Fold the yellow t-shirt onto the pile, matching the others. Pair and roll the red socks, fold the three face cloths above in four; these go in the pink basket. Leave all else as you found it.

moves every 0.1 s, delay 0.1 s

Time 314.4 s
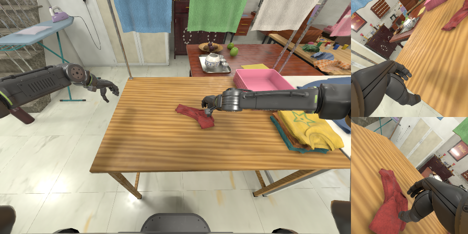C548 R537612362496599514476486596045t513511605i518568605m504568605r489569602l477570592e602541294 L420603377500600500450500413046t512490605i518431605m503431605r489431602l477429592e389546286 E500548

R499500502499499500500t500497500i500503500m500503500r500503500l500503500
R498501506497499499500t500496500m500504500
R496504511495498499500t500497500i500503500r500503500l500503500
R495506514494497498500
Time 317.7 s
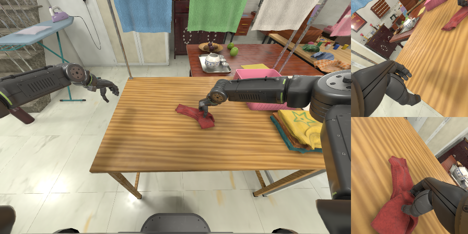C548 R536623366506598481469520593012t513526605i518549606m504552605r489547603l477575591e589543303 L420603377500600500450500413046t512490605i518431605m503431605r489431602l477429592e389546286 E500548

R500499499496500499500t500505500i500494500m500496500r500494500
R500499499497500499500t500505500i500494499m500496500r500494499
Rt500506499i500494498m500495500
Rt500507499i500495498m500495500
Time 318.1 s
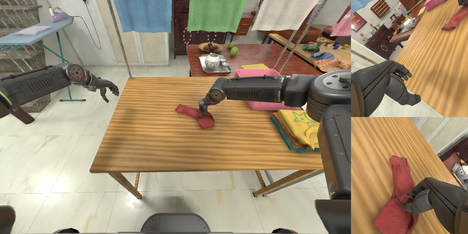C548 R536622366507597477469524592003t512530605i518543606m504547605r489540602l477575591e588543304 L420603377500600500450500413046t512490605i518431605m503431605r489431602l477429592e390546286 E500548

R501499499t500508499m500495500r500499500
Rt500503499i499499500m500495500
Rm500494499
Rt501506499m500497499l500499500
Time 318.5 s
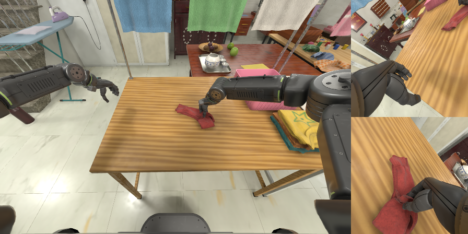C548 R536622366507597477469525592001t512530606i518544606m504544606r489538602l477575591e587543304 L420603377500600500450500413046t512490605i518431605m503431605r489431602l477429592e390546286 E500548

Rt502519494i499492497m500496497l500498501
Rt504531487i499486494m500494496l500497501
Rt505538480i498481491m501490494
hold
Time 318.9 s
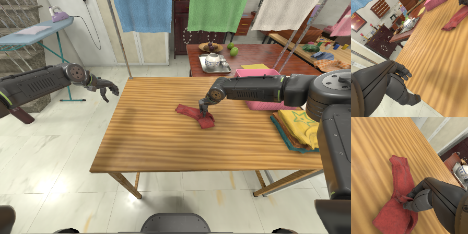C548 R536622366507597477469524592000t512532606i517544606m503544606r489538602l476573592e587543304 L420603377500600500450500413046t512490605i518431605m503431605r489431602l477429592e390546286 E500548

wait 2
Rt504535480
R501498497501500500500
R502495495502501500500
R503492490504502501500
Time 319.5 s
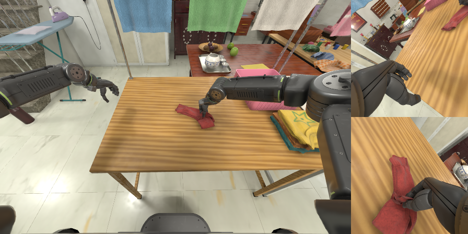C548 R536622366507597477469524592000t513533606i519544606m508545606r489538602l477572592e588543304 L420603377500600500450500413046t512490605i518431605m503431605r489431602l477429592e390546286 E500548

R503489485506503502500
R504488481507504502500e521496487
R505488479508504502500
R505490478509504502500
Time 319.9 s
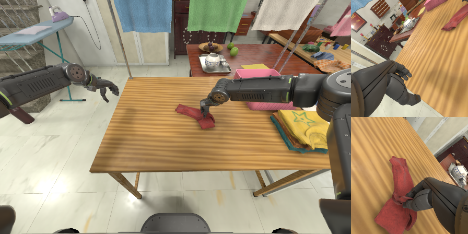C548 R537620362506598482472519594000t513534605i519544606m508545606r489538602l477572592e592541301 L420603377500600500450500413046t512490605i518431605m503431605r489431602l477429592e390546286 E500548

R505492476510504503500
R504494475511504503500
R504495474511504503500
R504496474511504503500
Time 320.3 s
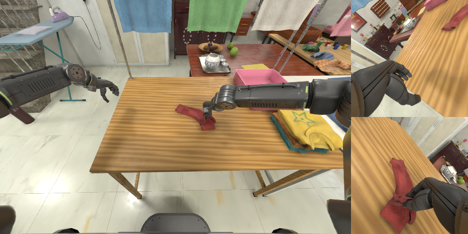C548 R538617356503600492476508597000t513534605i519544606m508545606r489538602l477572592e599541296 L420603377500600500450500413046t512490605i518431605m503431605r489431602l477429592e389546286 E500548

R505497474511504503500
R505499474511504503500
R504501474511504502500e516510486
R504503474511504502500
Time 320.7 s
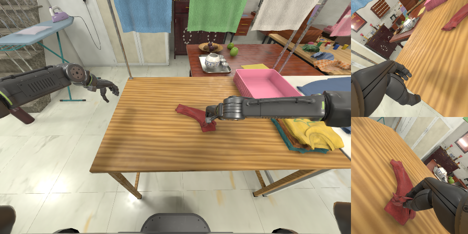C548 R540616349500600504480496598000t513534605i519544606m508545606r489538602l477572592e606544290 L420603377500600500450500413046t512490605i518431605m503431605r489431602l477429592e389546286 E500548

R504505474510503502500
R504506477510503502500
R503505480508503502500
R502504486506502501500
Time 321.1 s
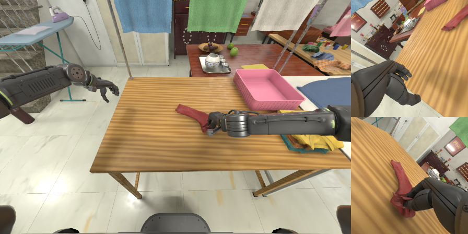C548 R541618342498599515484485597000t513534605i519544606m508545607r489538602l477572592e611548286 L420603377500600500450500413046t512490605i518431605m503431605r489431602l477429592e390546286 E500548

hold
hold
hold
hold
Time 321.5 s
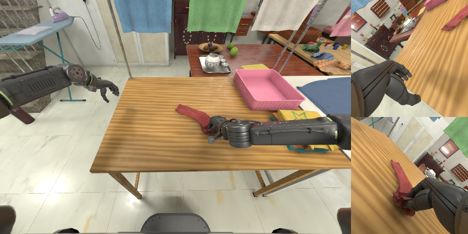C548 R541619339497598520486479597000t513534605i519544606m508545607r489538602l477572592e612551284 L420603377500600500450500413046t512490605i518431605m503431605r489431602l477429592e390546286 E500548

hold
hold
hold
hold
R499499499
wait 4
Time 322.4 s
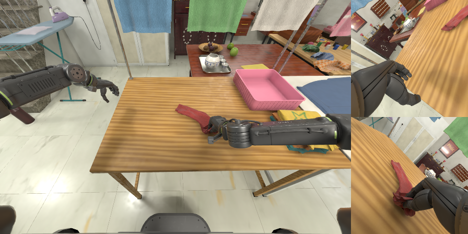C548 R541619339498598520486479597000t513534605i519544606m508545607r489538602l477572592e612551285 L420603377500600500450500413046t512490605i518431605m503431605r489431602l477429592e390546286 E500548

R501501499503500501500
R501502498506500501500
R501503497510500502500
R501504495513500502500
R501505495515500503500
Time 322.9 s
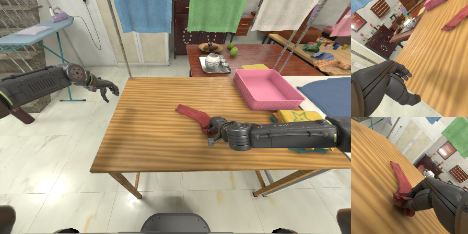C548 R541619338497597525486475596000t513534605i519544606m508545607r489538602l477572592e613553284 L420603377500600500450500413046t512490605i518431605m503431605r489431602l477429592e390546286 E500548

R501506494516500503500
R501506494517500503500
R501506494517500503500
R501506495517500503500
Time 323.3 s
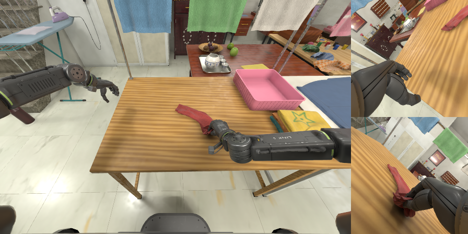C548 R541621338494591540487459590000t513534605i519544606m508545607r489538602l477572592e614559282 L420603377500600500450500413046t512490605i518431605m503431605r489431602l477429592e389546286 E500548

R501505495517500503500e501525492
R501505495515500502500e501523492
R501504496512500502500e500520493
Re500513495
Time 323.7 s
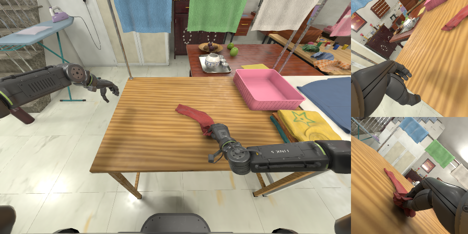C548 R541622337492583556488444582000t513534605i519544606m508545607r489538602l477572592e615566279 L420603377500600500450500413046t512490605i518431605m503431605r489431602l477429592e390546286 E500548

R501501498504500501500
hold
hold
hold
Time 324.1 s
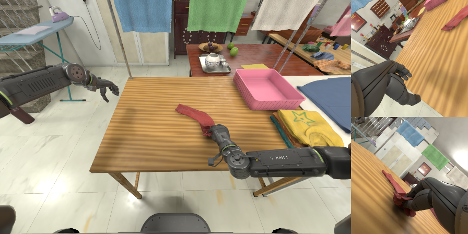C548 R541623337491579561489438578000t513534605i519544606m508545607r489538602l477572592e615569278 L420602377500600500450500413046t512490605i518431605m503431605r489431602l477429592e389546286 E500548

hold
R500499498t503530484i497483492m496490494r500502500
R500499497500500499500t501512493i498497497m496499497r499509501l500497500e499504498
R500499496t500490499i499512499m497512499r498522502l500495500e501506495
R500499495t501481500i500517499m500516500r499519500l500496500e501507494
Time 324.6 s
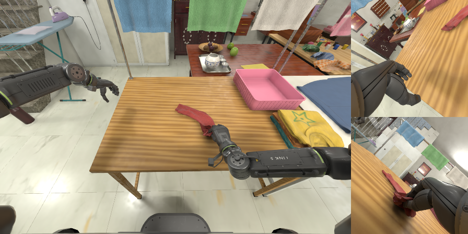C548 R541623336491579561489438578000t511535605i518545606m504546606r489541602l477571592e615569277 L420602377500600500450500413046t512490605i518431605m503431605r489431602l477429592e389546286 E500548

R500500495t501478500i500518499m500516499r500513500
R500500495t500487501i500510500m500509500
R500500495t500496500i500503500m500503500r501504499
R500499495r501504499l501498499
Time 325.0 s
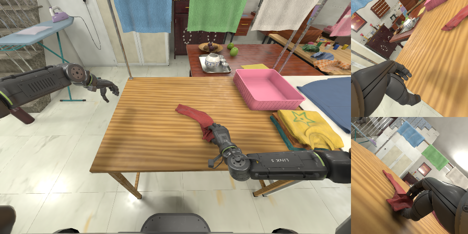C548 R541623335491579561488439578035t512516604i518563605m503563605r488559603l476567592e615571276 L420603377500600500450500413046t512490605i518431605m503431605r489431602l477429592e389546286 E500548

R501499495i500499500
R501499495
R501500495
R501500496
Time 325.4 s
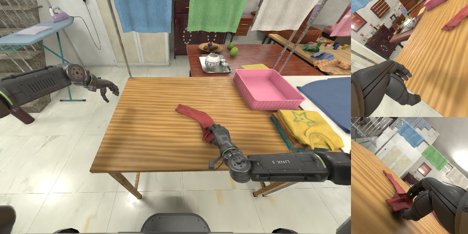C548 R541623334491579561488438578035t512516605i518563605m503563605r489563602l477565591e616571275 L420603377500600500450500413046t512490605i518431605m503431605r489431602l477429592e390546286 E500548

R501500496
R501500495
R501499495
R501499495
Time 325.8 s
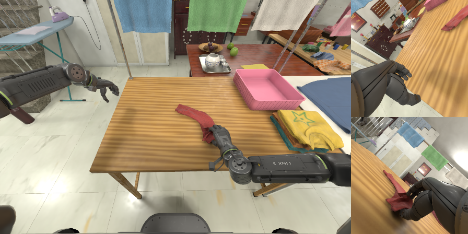C548 R542623333491579561488438578035t512516605i518563605m503563605r489563602l477565591e616571274 L420603377500600500450500413046t512490605i518431605m503431605r489431602l477429592e390546286 E500548

R501499496
hold
hold
hold
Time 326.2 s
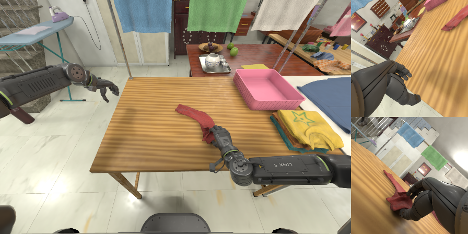C548 R542623332491579561488439578035t512516605i518563605m503563605r489563602l477565591e617571274 L420603377500600500450500413046t512490605i518431605m503431605r489431602l477429592e389546286 E500548

R500500499t500503500i500498500m500497500r500497500l500496500
R500501499t500505500i500496500m500495500r500495500l500494500
R499502500t500505500i500496500m500494500
R499502500t500505500i500496500m500494500r500495500l500495500
R499502500t500504500i500496500m500494500r500495500l500495500
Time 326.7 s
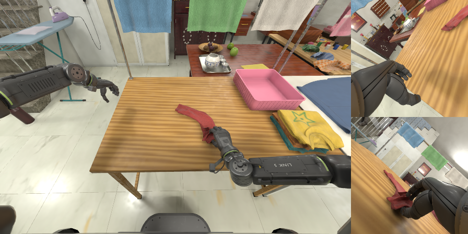C548 R542623332491579561488439578025t513520605i518559605m503558606r489559602l477560591e616571274 L420603377500600500450500413046t512490605i518431605m503431605r489431602l477429592e390546286 E500548

Rt500504500i500496500m500494500r500495500l500495500
R499502499t500504500i500496500m500494500r500495500l500495500
Rt500504500i500496500m500494500r500495500l500495500
R499502499t500505500i500496500m500494500r500495500l500496500
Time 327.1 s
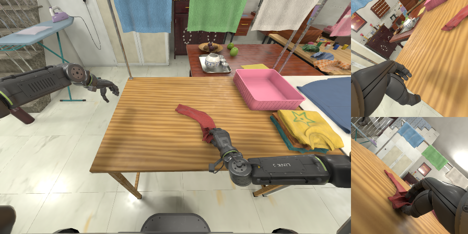C548 R541624332491579561488438578015t513525605i518554605m503550606r489553602l477553591e616572274 L420603377500600500450500413046t512490605i518431605m503431605r489431602l477429592e390546286 E500548

Rt500505500i500495500m500494500r500495500l500496500
R499502500t500505500i500495500m500494499r500495500l500495500e499506498
R499502500500501501500t500505500i500495500m500494499r500495500e499508497
Rt500505500i500495500m500494500r500495500l500495500
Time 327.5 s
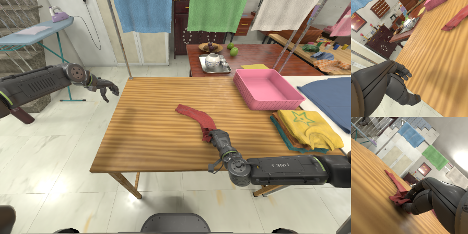C548 R541625332491579561488438578003t513530605i518549605m503543605r489547602l476548592e616573274 L420603377500600500450500413046t512490605i518431605m503431605r489431602l477429592e390546286 E500548

R500502499t500506500i500495500r500495500l500495500
Rt500508500i500494500r500495500l500495500
Rt500506499i500494499r500495500l501496500
Rt500504498i500493498l501497500
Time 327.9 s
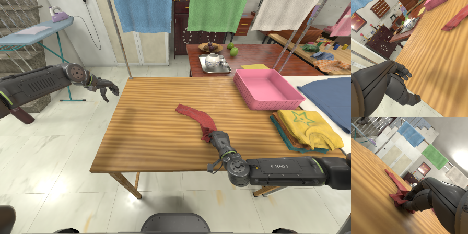C548 R541625332491579561490438578000t513531607i518545606m503542608r489541602l476542592e616574274 L420603377500600500450500413046t512490605i518431605m503431605r489431602l477429592e390546286 E500548

Rt501515496i499493498m501493497
Rt502528490i498489495m501490494
Rt504539482i497483492m501488493
Rt505541479i498480490m502487492
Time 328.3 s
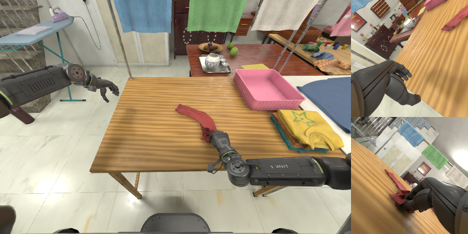C548 R541625332491579561490438578000t513533606i517544606m502541607r489538602l477540592e616574274 L420603377500600500450500413046t512490605i518431605m503431605r489431602l477429592e390546286 E500548

hold
hold
Rt504538480
Lt514494500i501491500m500497501r500499501
Lt536475494i502476496m500485502r500492500l499497500
